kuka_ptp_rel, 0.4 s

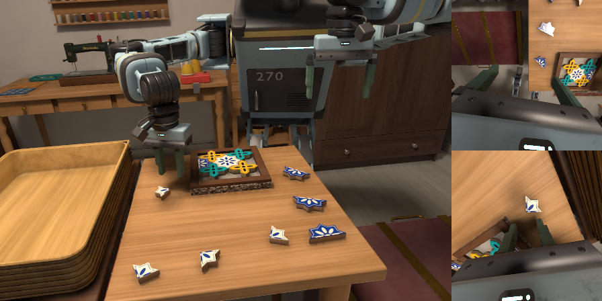R joints 119 45 -92 86 -91 87 -132, 581 -291 62, -1 -1 -100, -13 -99 1, 39. L joints 137 24 -86 89 -76 101 -113, 526 98 241, -1 1 -100, 0 -100 -1, 110. Torso joints 333. Base. Camera 1227 -52 432, -89 -14 -43, -13 99 -5

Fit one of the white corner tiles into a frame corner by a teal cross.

R: PTP_REL {A1 -1.65, A2 -2.66, A3 -0.01, A4 -9.49, A5 -0.69, A6 -1.47, A7 1.82}
